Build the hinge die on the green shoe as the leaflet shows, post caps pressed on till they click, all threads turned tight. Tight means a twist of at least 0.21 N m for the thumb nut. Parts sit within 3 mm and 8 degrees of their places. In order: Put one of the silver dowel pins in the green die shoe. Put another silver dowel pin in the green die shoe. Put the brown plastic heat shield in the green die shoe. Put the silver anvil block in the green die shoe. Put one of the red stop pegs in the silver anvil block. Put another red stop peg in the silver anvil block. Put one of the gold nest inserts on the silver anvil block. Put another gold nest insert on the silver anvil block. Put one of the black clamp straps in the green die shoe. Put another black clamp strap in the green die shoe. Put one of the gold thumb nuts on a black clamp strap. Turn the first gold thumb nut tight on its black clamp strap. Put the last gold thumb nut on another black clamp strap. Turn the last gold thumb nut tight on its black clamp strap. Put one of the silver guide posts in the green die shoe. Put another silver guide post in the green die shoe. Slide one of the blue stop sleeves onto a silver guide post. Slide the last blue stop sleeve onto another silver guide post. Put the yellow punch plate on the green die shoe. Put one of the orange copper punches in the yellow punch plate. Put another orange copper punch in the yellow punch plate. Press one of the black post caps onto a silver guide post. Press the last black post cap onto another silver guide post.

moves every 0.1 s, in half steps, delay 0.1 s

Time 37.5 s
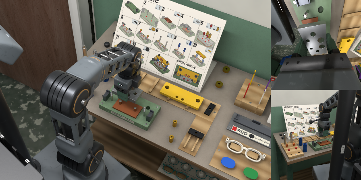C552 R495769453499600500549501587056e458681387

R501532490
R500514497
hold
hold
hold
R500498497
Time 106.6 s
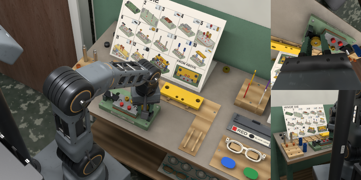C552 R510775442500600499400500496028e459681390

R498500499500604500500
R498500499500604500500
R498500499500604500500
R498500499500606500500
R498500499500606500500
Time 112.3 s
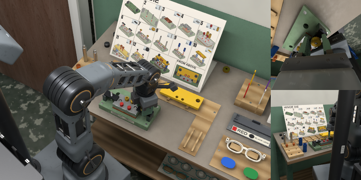C552 R510775442500600499546500411035e459681390

hold
hold
R500498500500500500464
hold
R500500500
hold
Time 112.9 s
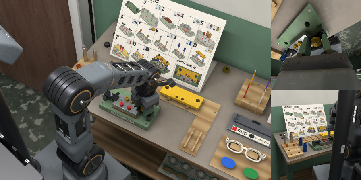C552 R510775442500600499555500416034e459681390

hold
hold
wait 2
R500500500502546501500
R500500500502594501500
R500502500500610500500
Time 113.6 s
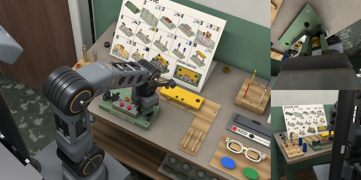C552 R510775442500600500543500410027e459681390

R500502500500610500500
R500502500502610501500
R500502500503610500500
R500502500501610498500
R500502500501610498500
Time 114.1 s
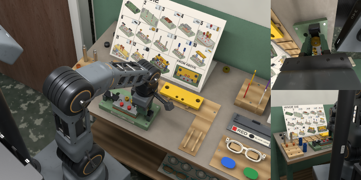C552 R510775442500600500444500417027e459681390

R500502500501610498500
R500502500501610498500
R500502500501610498500
R500502500501610498500
R500502500501610498500
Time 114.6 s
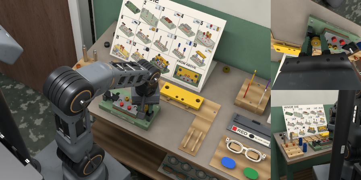C552 R510775442500600499400500496027e459681390

R500502500501610498500
R500502500501610498500
R500502500501610498500
R500502500501610498500
R500502500500610500500
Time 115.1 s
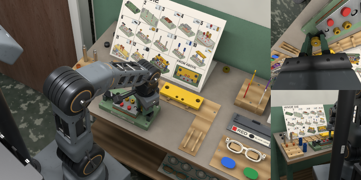C552 R510775442500600499456501590027e459681390

R500502500500610500500
R500502500501608498500
R500502500500610500500
R500502500500610500500
R500502500501610498500
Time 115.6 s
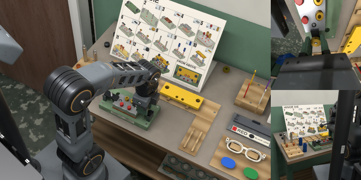C552 R510775441500600499554501584027e460681390

R500502500500610500500
R500502500500610500500
R500502500501610498500
R500502500500610500500
R500502500500602500500
